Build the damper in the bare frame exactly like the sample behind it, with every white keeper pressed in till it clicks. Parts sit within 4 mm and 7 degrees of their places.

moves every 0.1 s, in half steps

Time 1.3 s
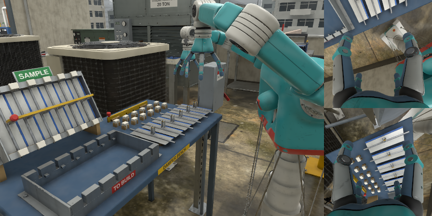C520 R536566573500600500480500402126t500427623i572500623m500572623r428500623e600524604 L535544464500600500519500598126t500573623i573500623m500427623r427500623e552504396

R503496500 L503498500
R503490500 L503492500e493506501
R501476499e497496503 L503476500e483508503
R501460499e493490504 L501460499e479502504
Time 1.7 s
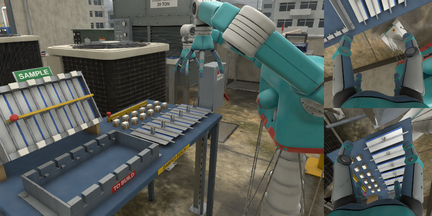C520 R536562573500600500481500402126t500427623i572500623m500572623r428500623e600523604 L535541464500600500519500598126t500573623i573500623m500427623r427500623e550505396

R503452500e494480503 L501450499e480494506
R503450500e494474500 L503450500e483488509
R501454499e494474500 L503454500e486486509
R501468499e496480501 L501466499e487490504
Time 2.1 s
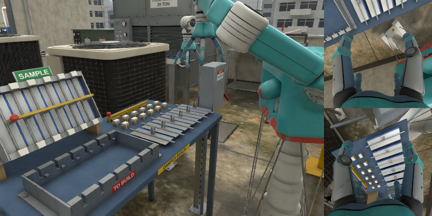C520 R536552573500600500480500402126t500427623i572500623m500572623r428500623e598518604 L535531464500600500519500598126t500573623i573500623m500427623r427500623e546503398

R501486499e496496501 Le487504504
Re499504501
L500498500
hold
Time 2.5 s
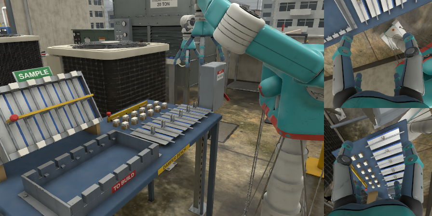C520 R536552573501600500480500402126t500427623i572500623m500572623r428500623e598518604 L534530464500600500519500598126t500573623i573500623m500427623r427500623e545503398

hold
R518486487t500503500i497500500m500497500r503500500 L504510482500488500500t500497500i496500500m500503500r504500500e506496475
R537476472t500512500i489500500m500489500r511500500e520474506 L503526460500476500500t500488500i488500500m500512500r512500500e513492448
R555464453i488500500m500488500r512500500e525466506 L504540439501470501500t500488500i488500500m500512500r512500500e521490425
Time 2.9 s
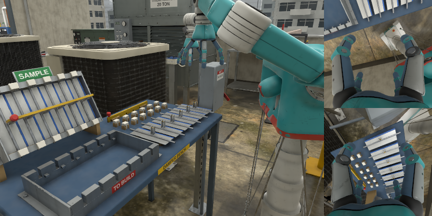C520 R539550571500600500480500402123t500432624i568500624m500568624r432500624e600515605 L534533461500600499510501600123t500568624i568500624m500432624r432500624e546502393

R568456443t500510499i490500499m500490499r510500499e528460503 L505550424501468501500t500490500i489500500m500511500r511500500e524502414
R575454439t500507499i490500499m500490499r510500499e528458500 L504558417500464500500t500493500i489500500m500511500r511500500e524518411
R575454439t500506500i489500500m500489500r511500500e530454496 L501560417500464500500t500495500i489500500m500511500r511500500e525526415
R576454437t500505500i488500500m500488500r512500500e528452491 L502560418500464500500t500495500i489500500m500511500r511500500e531528418
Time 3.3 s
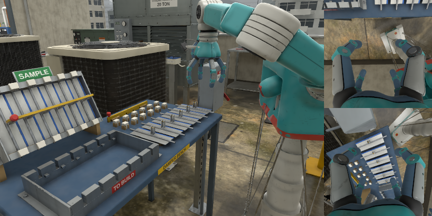C520 R557539556500600500480500402094t500445623i552500623m500552623r448500623e606506605 L535548441500600500481500598094t500556624i552500624m500448624r448500624e552505374

R576454437t500505500i488500500m500488500r512500500e527450487 L504558417500462500500t500495500i489500500m500511500r511500500e536528421
R576454437t500507500i488500500m500488500r512500500e525450483 L504558417500462500500t500493500i489500500m500511500r511500500e541524422
R575454439t500508500i488500500m500488500r512500500e528446480 L502560415500462500500t500492500i488500500m500511500r512500500e546528428
R572456442t500509500i488500500m500488500r512500500e530444476 L502560415500462500500t500491500i488500500m500512500r512500500e549532430
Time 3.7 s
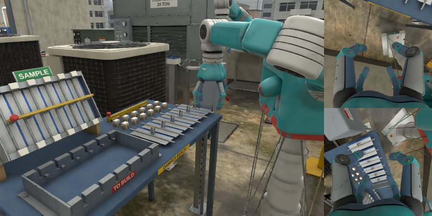C520 R573530543500600500480500402072t500453623i538500623m500538623r462500623e612494601 L536562422500600500453500588073t500547624i539500624m500461624r461500624e561511357

R566458445t500509500i488500500m500488500r512500500e527450476 L504558417500464500500t500491500i488500500m500512500r512500500
R552466456t500512500i493500500m500493500r507500500e521460479 L502556421500466500500t500490500i494500500m500511500r506500500
R537478472500500500500t500512500i495500500m500495500r505500500e520470483 L501552428500468500500t500488500i494500500m500506500r506500500
R518488487t500512500i496500500m500496500r504500500e513484493 L501538445500470500500t500487500i496500500m500504500r504500500
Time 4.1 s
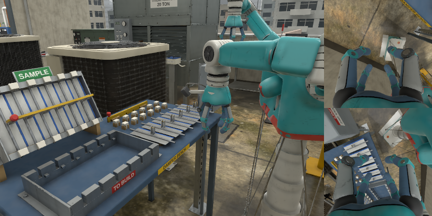C520 R583524534500600500480500402049t500467623i529500623m500529623r471500623e617485596 L536574406500600500432500573049t500534624i530500624m500472624r470500624e573516345

Rt500504499i491500498m500491498r509500498 L501524462500468500500t500495498i490500497m500509497r510500497
R500498500t500517493i472500487m500472487r528500487 L501512482500450500500t500482493i472500487m500527487r528500487
Rt500505499i494500498m500494498r506500498 L500502494500430500500t500494499i493500498m500507498r507500498
Rt500516494i482500491m500482491r518500491 L500498500500422500500t500485495i485500493m500515493r515500493
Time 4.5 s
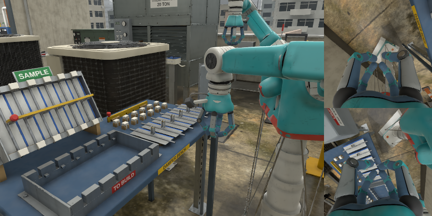C520 R583524534500600500480500402021t500479620i513500618m500513618r487500618e618484596 L536577402500600500408500539020t500521620i513500618m500487618r487500618e577517342

Rt500494504i515500506m500515506r485500506 L500496500500422500500t500506503i515500506m500485506r485500506
L501496501500422500500t500507503
L501496501500426500500
L501498501500454500500
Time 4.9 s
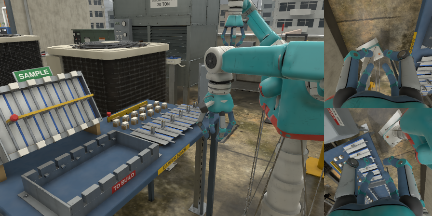C520 R583524534500600500480500402038t500474623i525500623m500525623r475500623e618484596 L536577402500600500401500485037t500526623i525500623m500475623r475500623e577517342

Rt500499500 L501498499500484500500
L501498499
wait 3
R503496500 L501496501
L503494500
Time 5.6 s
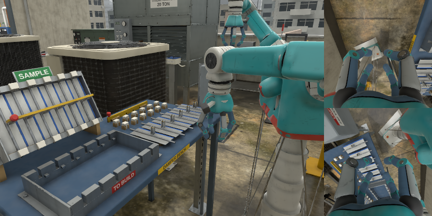C520 R583524534500600500480500402040t500473623i526500623m500526623r474500623e618484596 L536577402500600500402500482039t500526623i526500623m500474623r474500623e576517342

hold
R501496499
hold
hold
B499500504
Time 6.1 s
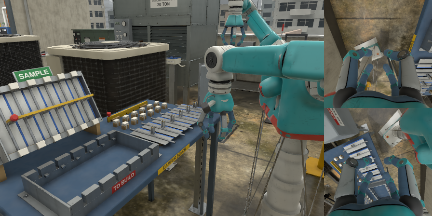C520 R583524534500600500480500402040t500473623i526500623m500526623r474500623e618484596 L536576402500600500402500482039t500526623i526500623m500474623r474500623e577517342

B495500517
R503498500 B491500536
B487500551
R503496497 L506498497 B484502560
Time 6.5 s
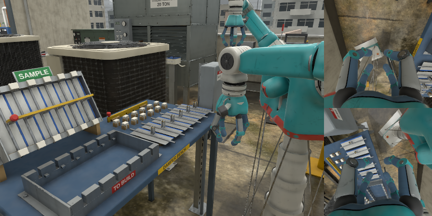C520 R582524530500600500489500401040t500473623i526500623m500526623r474500623e611484594 L547576394500600500403500474039t500526623i526500623m500474623r474500623e592517337

B484503565
B485504566
B488505558
B491507545
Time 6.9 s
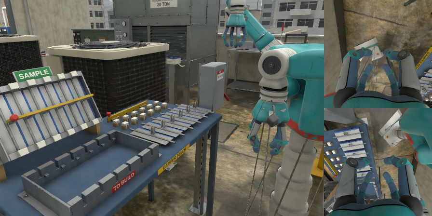C520 R581523520500600500503500400040t500473623i526500623m500526623r474500623e600484588 L566576381499600500408499460039t500526623i526500623m500474623r474500623e619517332

L497498500 B497508528
B509509517
L497498500 B524509509
R493500499 B539508494
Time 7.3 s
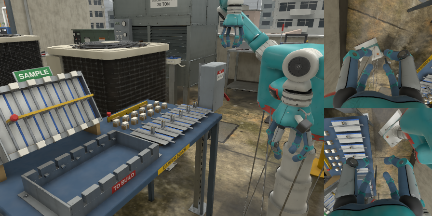C520 R574523513500600500513500401040t500473623i526500623m500526623r474500623e585484582 L572576373499600500413499451039t500526623i526500623m500474623r474500623e629517329

L492500503 B548505487
B552504489
R501498499 B549504489
B539504488
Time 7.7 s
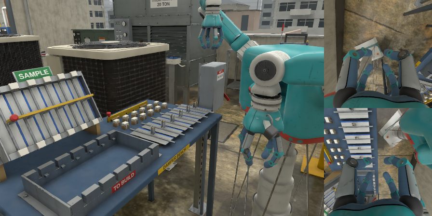C520 R550524508500600500516500401040t500473623i526500623m500526623r474500623e561484578 L552577368500600500414500449039t500526623i526500623m500474623r474500623e611517326

R510496501499500501500 B525504483
B511504478
L506494503 B503504476
B501503480
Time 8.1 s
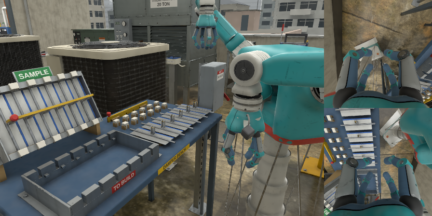C520 R546524510500600500512500401040t500473623i526500623m500526623r474500623e560484579 L543576370500600500412500452039t500526623i526500623m500474623r474500623e600517325

B501502476
L497500500 B501501468
B501501460
B501499452
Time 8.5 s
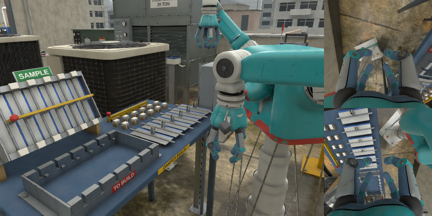C520 R550524515500600500503500400040t500473623i526500623m500526623r474500623e570484583 L534576376500600500408500460039t500526623i526500623m500474623r474500623e587517326

R501498501 B501498445
B501497438
L500498503 B501496432
B501494428
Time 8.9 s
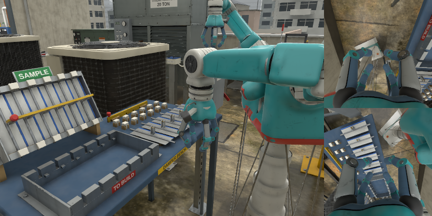C520 R559524525500600500486500401040t500473623i526500623m500526623r474500623e591484589 L519576391500600500403500477039t500526623i526500623m500474623r474500623e562517333

L499498501 B501492425
B502490421
B502488419
R500498503 B501486421
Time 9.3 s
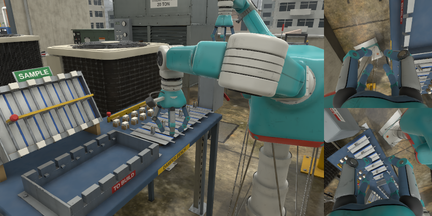C520 R574524536500600500462500407040t500473623i526500623m500526623r474500623e619484590 L502576416500600500400500501039t500526623i526500623m500474623r474500623e530517349

B500484425
B499481428
B498479430
B498476431
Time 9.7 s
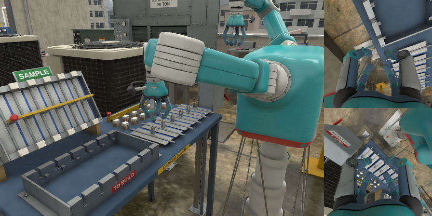C520 R589524543500600500442500419040t500473623i526500623m500526623r474500623e646484585 L491576443500600500403500524039t500526623i526500623m500474623r474500623e502517371

B498474432
B498472436
B498470439
L501498499 B499468441
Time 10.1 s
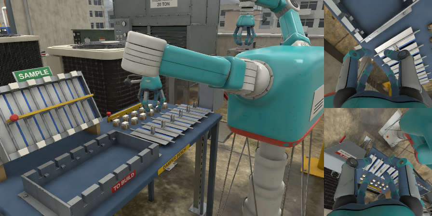C520 R600524546500600500429500430040t500473623i526500623m500526623r474500623e666484576 L488576463500600500408500540039t500526623i526500623m500474623r474500623e486517393

B500466445
B502465453
B504464461
B505462474
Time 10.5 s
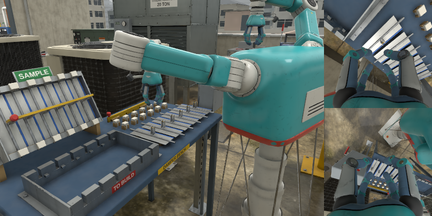C520 R614523545500600500418500443040t500473623i526500623m500526623r474500623e681484566 L488576483500600500417499555039t500526623i526500623m500474623r474500623e475517412

L500498500 B505462492
B505461499
R501496493
L503496497
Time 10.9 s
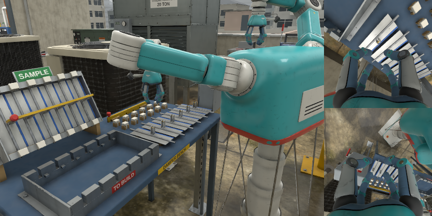C520 R614524546500600500417500444040t500473623i526500623m500526623r474500623e683484565 L488576486500600500418500557039t500526623i526500623m500474623r474500623e474517415

hold
hold
hold
hold
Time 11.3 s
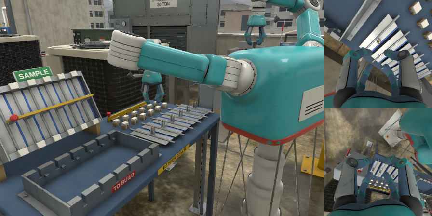C520 R614524546500600500417500444040t500473623i526500623m500526623r474500623e682484566 L488576485500600500417500556039t500526623i526500623m500474623r474500623e474517414

hold
hold
L500518500 B500500500
L500540500
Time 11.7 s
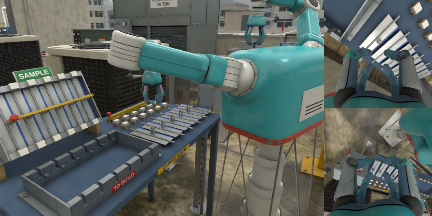C520 R614524546500600500417500444040t500473623i526500623m500526623r474500623e682484565 L488578485500600500417500556039t500526623i526500623m500474623r474500623e474517414

L503560500
R499498499 L497578500
R496498501 L497584500
L501576499
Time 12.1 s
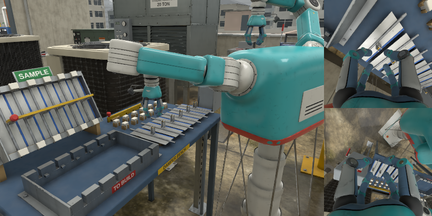C520 R614524546500600500417500444040t500473623i526500623m500526623r474500623e682484565 L488594486500600500418500557039t500526623i526500623m500474623r474500623e472523417

L503556500500502500500
R503498497 L501538501
L500518503
L500504500
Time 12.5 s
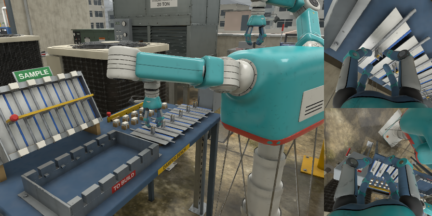C520 R614524546500600500417500444040t500473623i526500623m500526623r474500623e682484566 L488604486500600500418500557039t500526623i526500623m500474623r474500623e471527419

hold
hold
L500510500t500496500i496500500m500504500r504500500
L500524500t500488500i488500500m500512500r512500500
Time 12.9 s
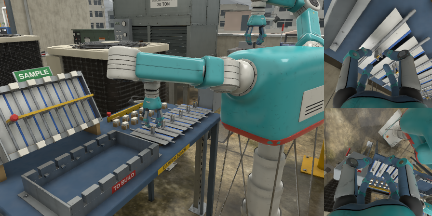C520 R614524546500600500417500444040t500473623i526500623m500526623r474500623e682484566 L488605486500600500418500557038t500526623i526500623m500474623r474500623e471528420

L501520499t500488500i488500500r512500500
L501508499t500497499i497500499m500503499r503500499
Lt500495498i492500497m500508497r508500497
Lt500499499i498500499m500502499r502500499
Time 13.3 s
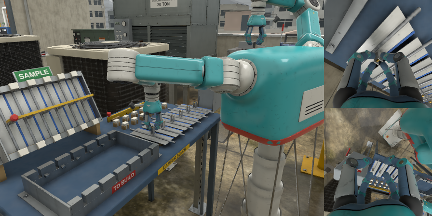C520 R614524546500600500417500444040t500473623i526500623m500526623r474500623e682484566 L488608486500600500418500557020t500517623i517500623m500483623r483500623e470529420

Lt500495499i493500498m500506498r507500498
L501498499t500493498i492500497m500508497r508500497
hold
L501494499
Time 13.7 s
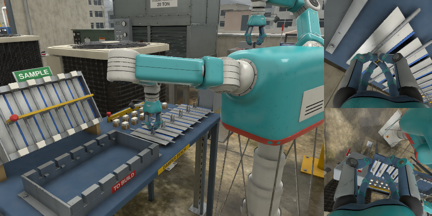C520 R614524546500600500417500444040t500473623i526500623m500526623r474500623e682484566 L488608486500600500418500557013t500513622i511500621m500487622r489500621e470529420

L501476499t500494497m500509496
L499454499
L493434490499502501500
L483426475497500503500
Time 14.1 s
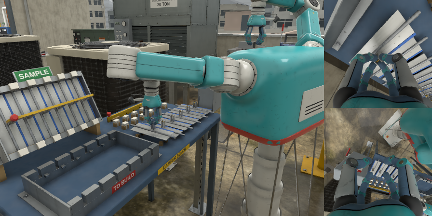C520 R614524546500600500417500444040t500473623i526500623m500526623r474500623e682484566 L487600485500600499418500558013t500513623i510500621m500487622r490500620e471526418

L466448452496500504500
L450478431493500504500
R501498499 L442494422493500504500
L440496421493500504500
